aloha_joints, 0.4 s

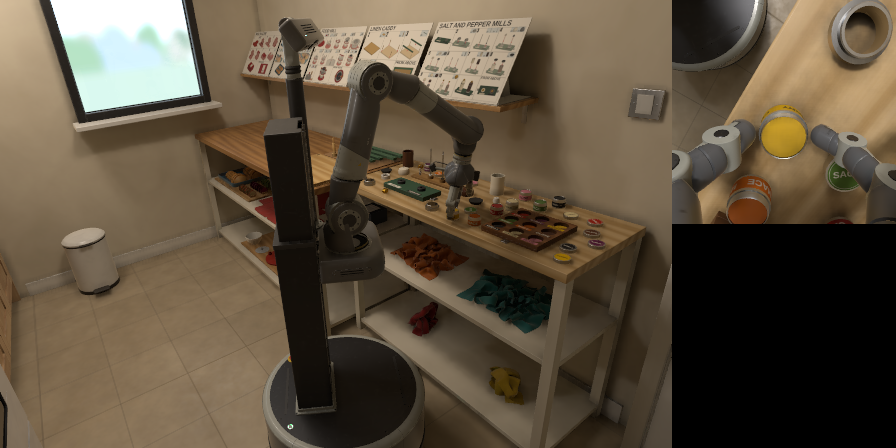R joints -5 8 16 118 -13 68 -62, 443 169 38, -10 9 -99, 49 87 3, 47, tips 0 -37 176, 30 125 157, 0 34 178, -30 125 157. Torso joints 567. Base. Camera 3 -1243 675, 2 91 -42, 100 -5 -8
[-0.082, 0.145, 0.273, 2.055, -0.229, 1.189, -1.089, 0.31, 0.000, -0.037, 0.176, 0.030, 0.125, 0.157, 0.000, 0.034, 0.178, -0.030, 0.125, 0.157, 0.567, 0.000, 0.000, 0.000]

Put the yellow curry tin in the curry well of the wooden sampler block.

[-0.082, 0.145, 0.273, 2.055, -0.229, 1.189, -1.089, 0.14, 0.000, -0.017, 0.171, 0.030, 0.121, 0.160, 0.000, 0.007, 0.170, -0.030, 0.121, 0.160, 0.567, 0.000, 0.000, 0.000]
